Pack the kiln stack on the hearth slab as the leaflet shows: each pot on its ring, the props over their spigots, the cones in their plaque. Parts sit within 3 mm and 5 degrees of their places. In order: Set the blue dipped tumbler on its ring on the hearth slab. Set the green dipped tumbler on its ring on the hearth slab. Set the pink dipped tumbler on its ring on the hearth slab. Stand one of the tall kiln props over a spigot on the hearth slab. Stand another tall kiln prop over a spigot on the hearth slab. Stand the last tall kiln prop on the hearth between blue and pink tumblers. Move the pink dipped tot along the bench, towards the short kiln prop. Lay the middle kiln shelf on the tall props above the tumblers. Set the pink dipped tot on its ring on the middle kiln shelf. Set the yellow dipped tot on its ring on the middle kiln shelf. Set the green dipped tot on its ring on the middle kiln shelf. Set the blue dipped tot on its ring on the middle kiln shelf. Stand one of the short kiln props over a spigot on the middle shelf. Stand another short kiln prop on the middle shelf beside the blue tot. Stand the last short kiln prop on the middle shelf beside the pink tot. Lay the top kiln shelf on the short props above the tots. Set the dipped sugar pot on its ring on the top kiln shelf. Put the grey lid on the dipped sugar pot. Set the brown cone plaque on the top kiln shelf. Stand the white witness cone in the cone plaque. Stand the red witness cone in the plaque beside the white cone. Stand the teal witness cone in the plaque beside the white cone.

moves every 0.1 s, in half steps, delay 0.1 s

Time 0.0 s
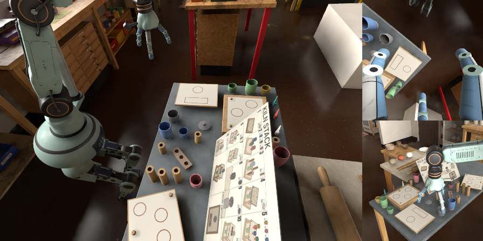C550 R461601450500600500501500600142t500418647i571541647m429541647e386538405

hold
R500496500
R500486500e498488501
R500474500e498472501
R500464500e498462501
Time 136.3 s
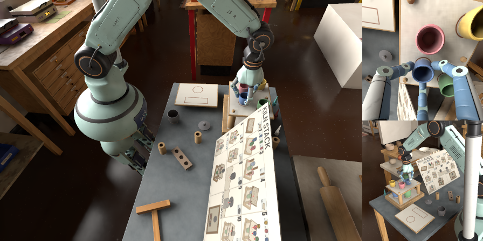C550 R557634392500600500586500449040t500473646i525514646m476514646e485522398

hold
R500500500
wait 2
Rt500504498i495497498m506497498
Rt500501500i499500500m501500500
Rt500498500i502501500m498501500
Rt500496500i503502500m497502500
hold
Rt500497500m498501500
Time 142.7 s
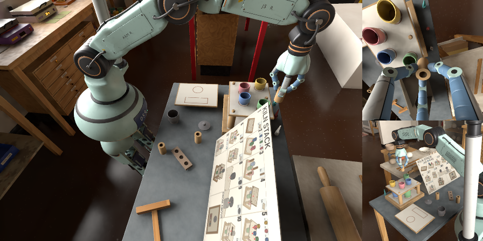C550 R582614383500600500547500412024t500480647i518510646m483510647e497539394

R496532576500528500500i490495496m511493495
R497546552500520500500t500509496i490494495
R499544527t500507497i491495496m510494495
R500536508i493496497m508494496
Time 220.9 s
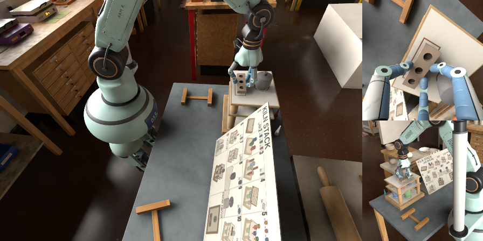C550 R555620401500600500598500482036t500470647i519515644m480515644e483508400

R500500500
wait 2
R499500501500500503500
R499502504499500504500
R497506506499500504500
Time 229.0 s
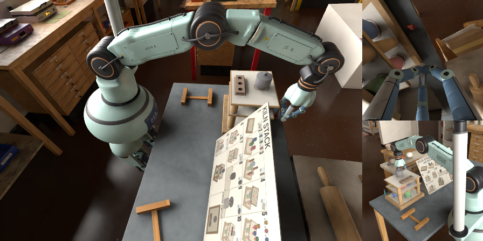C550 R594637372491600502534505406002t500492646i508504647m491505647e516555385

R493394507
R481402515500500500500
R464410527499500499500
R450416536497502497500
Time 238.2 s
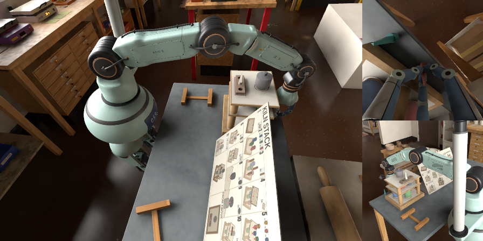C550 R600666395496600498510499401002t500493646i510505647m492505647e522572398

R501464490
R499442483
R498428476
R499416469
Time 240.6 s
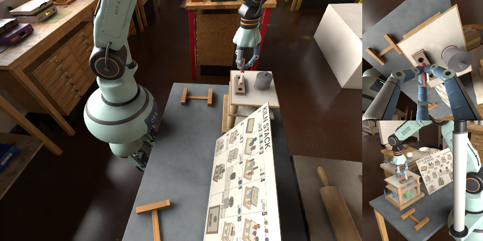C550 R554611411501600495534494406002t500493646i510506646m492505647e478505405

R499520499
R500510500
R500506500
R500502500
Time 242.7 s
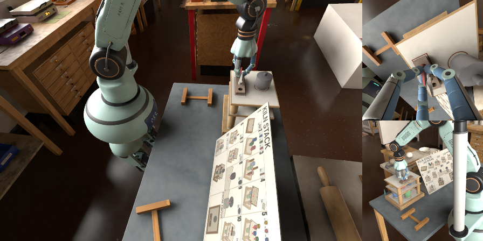C550 R553618411501600495540495409002t500493647i510506647m492505647e481507405

hold
Rm512493492
hold
Rt500504497i491497495m508495495
Rt500501499i498499499m502499499
Rt500498500i501501500m499501500
Rt500497500i503502500m497502500
Rt500492500i506503500m494503500
Rt500492500
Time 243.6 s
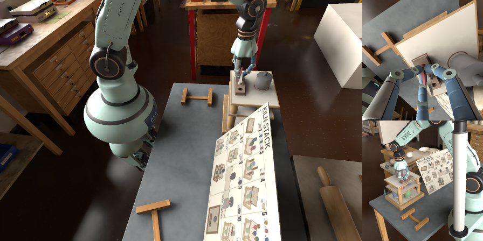C550 R553618411501600495540495409009t500489646i512508646m489507647e481507405

Rt500495500i501500500m497501500
hold
R500494500t500498500i501500500m498501500
R500478500
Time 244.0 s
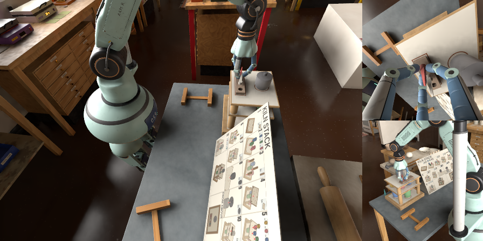C550 R553617411501600495540495409016t500484646i514508647m486508647e481507405

R503458500t500496500i504502500m496502500
R511438502500498500500
R530434503500494500500m498501500
R561454505501488501500
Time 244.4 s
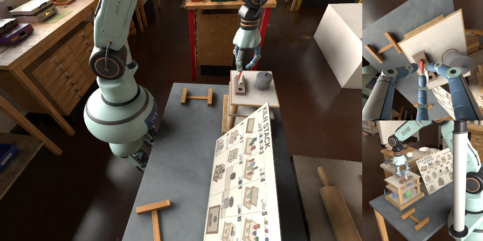C550 R556605411502600495542495409024t500480647i518510647m482510647e478505405

R588482509503482503500
R601504510503480500500
R601520510503482500500
R598536510503482500500
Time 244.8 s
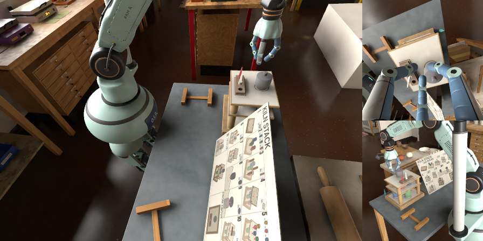C550 R577604413501600497554497416025t500480646i518510647m482510647e493517406

R594548508503482500500
R588558509503482500500
R582570509501484499500
R570578508501488499500
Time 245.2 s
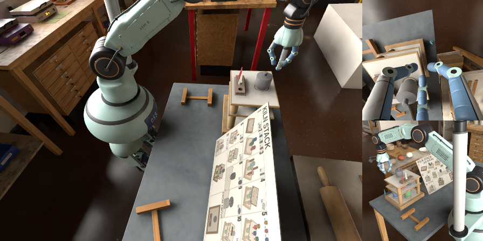C550 R596616415500600499565499424025t500480646i518510647m482510647e511539408

R555588505501490499500
R538598503501492499500
R523600502
R510590501501498499500
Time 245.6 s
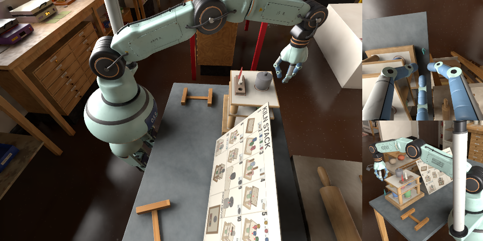C550 R605636416500600500569500427025t500480646i518510647m482510647e519560408

R503572500
R501556499
R501536499
R500522500
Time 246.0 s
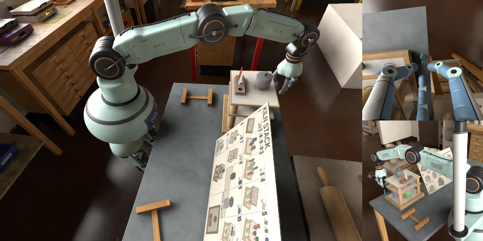C550 R605649416500600501569500428025t500480646i518510647m482510647e521567408

R500508500
hold
hold
R500516500500496500500
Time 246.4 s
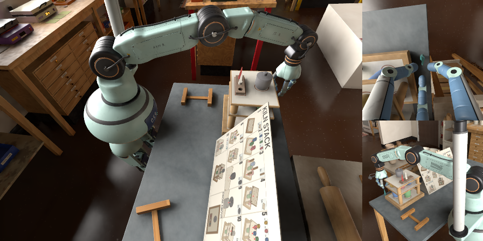C550 R605650416500600501569500428025t500480646i518510647m482510647e521567408

R499534501500494500500
R499550501499492501500
R499554501497490500500t500505500i496498500m505497500
R500550500
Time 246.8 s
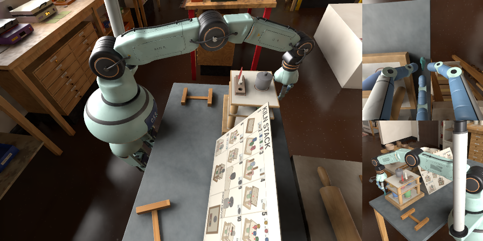C550 R605660417500600499574500432023t500481647i517510647m483510647e522573409

R500538500t500505500i495498500m505497500
R500530500t500505500i495498500m505497500
R500518500t500505500i495498500m505497500
R500510500t500505500i496497500m505497500
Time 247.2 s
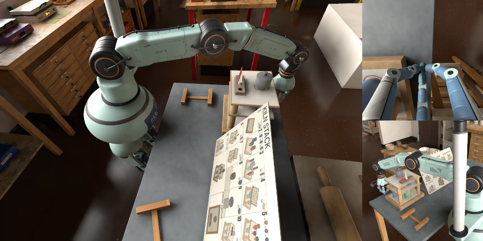C550 R605666417500600499574500433009t500488647i512507647m489506647e522578409

Rt500505500i495497500m506497499
Rt500503500i495497500m501499499
Rt500502499i497498498m504498498
Rt500505497i493496495m508495495
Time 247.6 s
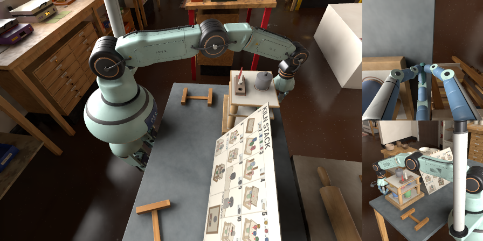C550 R605666417500600499574499433005t500490647i509506648m491505647e522578409

Rt500509495i489493493m512493493
Rt500509495i489493493m512493493
hold
R500498500
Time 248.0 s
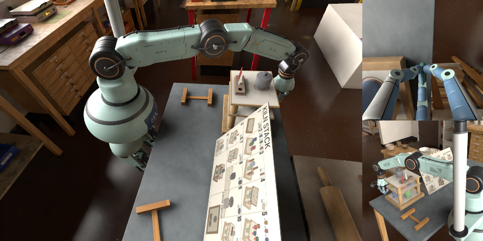C550 R605666416500600499574499433002t500491646i509505646m492504647e522578409

R500484494
R501464490
R499442483
R499426475
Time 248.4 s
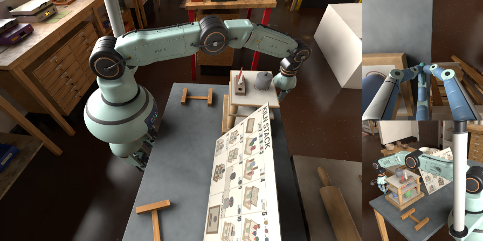C550 R605659414500600499574499433002t500491646i509505646m492504647e522572408

R499412469
R498406470
R494400478
R485400486500504500500
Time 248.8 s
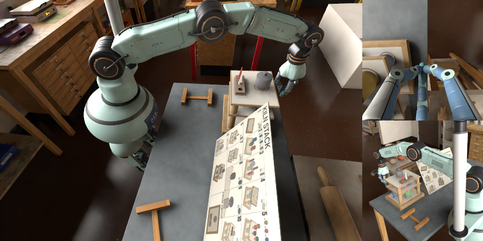C550 R604639408501600499574499433002t500491646i509505646m492504647e519559404

R474404489500508500500
R463404490499510501500
R454410487499512501500
R447410486500514500500
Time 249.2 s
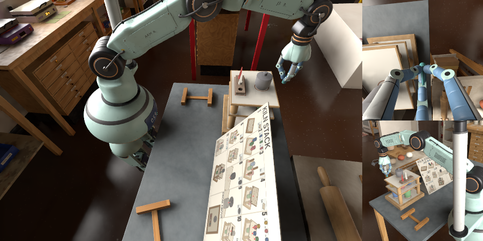C550 R597618406501600499569499427002t500491646i509505646m492504647e511539403

R443416485500514500500
R439416484499516501500
R432424482499518501500
R423436480497520500500
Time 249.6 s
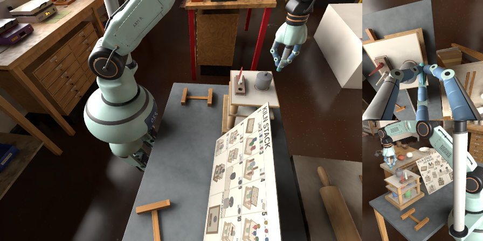C550 R583600402502600498559498420002t500491646i509505646m492504647e497520401

R414464477497522500500m511495494
R404488473499524501500
R402510473499524501500
R407526476496524502500
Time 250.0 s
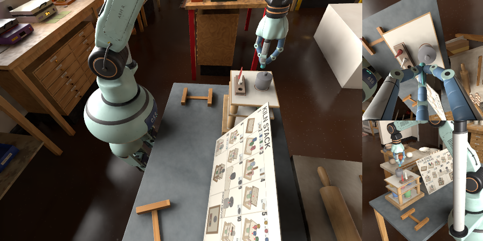C550 R563597397502600497545496411002t500491646i509505646m492504647e480506399

R426546480496520502500
R449560487499514501500
R471562492
R489552495500502500500
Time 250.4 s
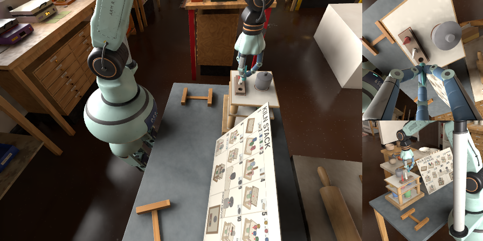C550 R551608393501600495535495406002t500491646i509505646m492504647e475503399

R496536499500502500500
R499522501
R500510500i490492493
R500504500
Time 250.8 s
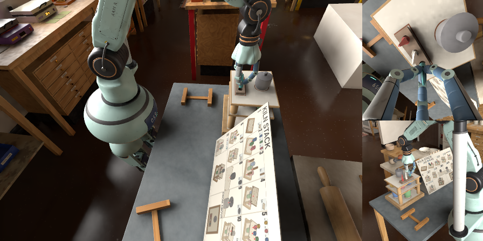C550 R550614393501600495534495406002t500491646i509505646m492504647e477504398

hold
hold
hold
R500502497500496500500
R500502497500492500500
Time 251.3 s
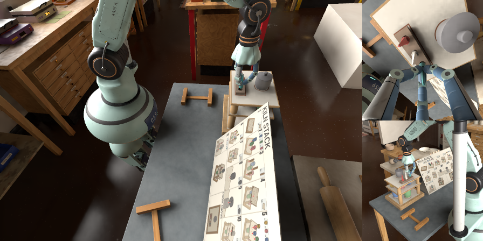C550 R550614393501600495535495406002t500491646i509505646m492504647e477504398

R500502497500494500500
hold
R500506500
R500510500
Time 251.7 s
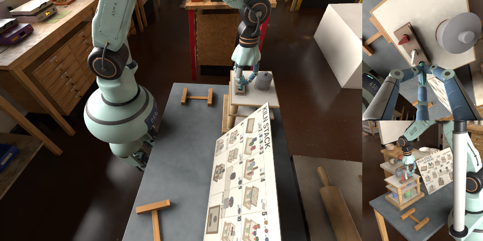C550 R550615393501600495537495407002t500491646i509505646m492504647e477504398

R500512500
R500510500
R500510500
R500512500
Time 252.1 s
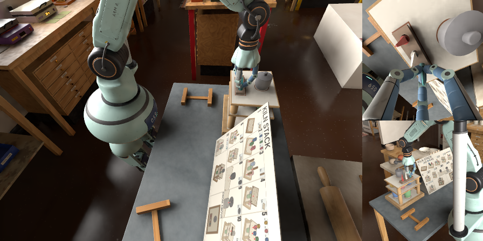C550 R550617393501600495537495407002t500491646i509505646m492504647e478505398

R500508500
R500500500
hold
hold
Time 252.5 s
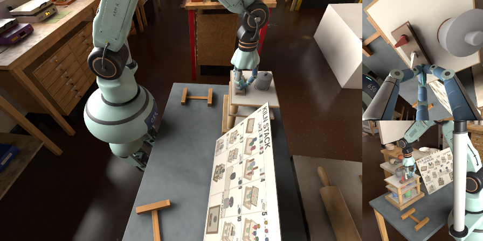C550 R550618393501600495537495407002t500491646i509505646m492504647e479505398

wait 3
Ri491492494m509495495
Rt500503498i496496497m504498498
Rt500499500i501500500m499500500
Rt500497500i502502500m498501500
Rt500496500i504503500m496502500
Rt500496500m496502500
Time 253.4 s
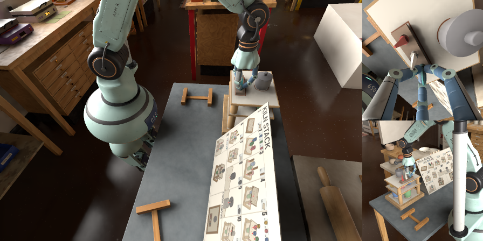C550 R550618393501600495537495407008t500488646i511507646m490505647e479505398

Ri502501500m496502500
hold
Rt500498500i502501500m497502500
R500492500t500497500i503501500m497502500
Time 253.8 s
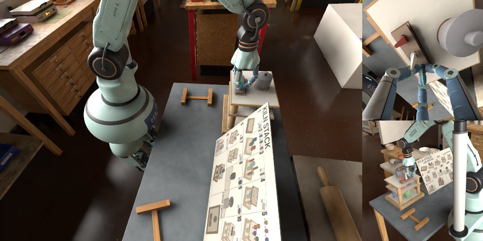C550 R550618393501600495537495407014t500485646i513508646m487507647e479505398

R500482500t500497500
R499472501
R499462501t500497500i502501500m498501500
R494454500t500486500i512507500m488507500
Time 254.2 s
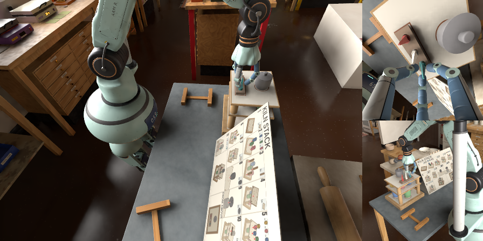C550 R550612393502600495537495407020t500482646i516509646m484509647e476503398

R492448500t500477500i520512500m480512500
R486448500i517510500m483510500
R480450501
R473452502
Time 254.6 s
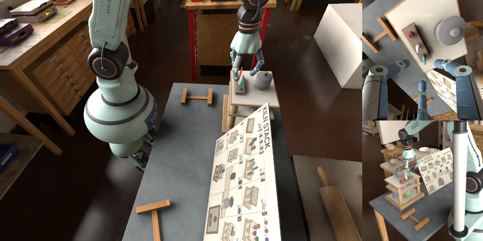C550 R547601393502600495537495407063t500460646i534520647m466519647e468500399

R469454504
R466458504
R462460503
R462466503
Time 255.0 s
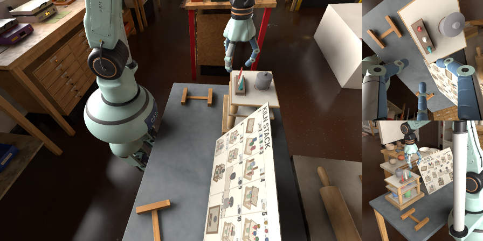C550 R540591394502600495537495407065t500459646i535520647m465520647e458496399

R468472502
R476480502
R483484503
R490490502
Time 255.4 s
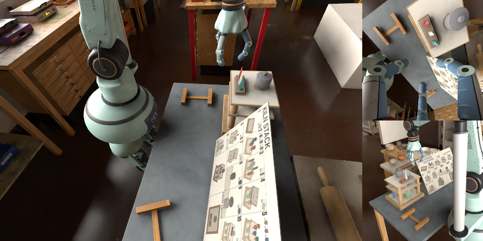C550 R534586394502600495537495407065t500459646i535520647m465520647e451494400

R494494500
hold
hold
hold
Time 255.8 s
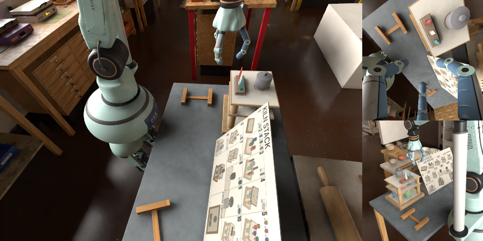C550 R533585394501600495537495407065t500459646i535520647m465520647e451493400

hold
hold
hold
hold
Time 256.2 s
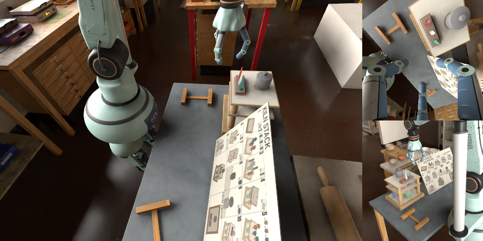C550 R533585394501600495537495407065t500459646i535520647m465520647e451493400

hold
hold
hold
hold
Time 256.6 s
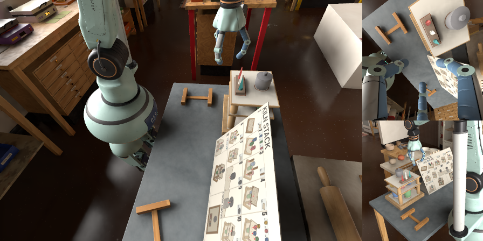C550 R533585394501600495537495407065t500459646i535520647m465520647e451493400

done
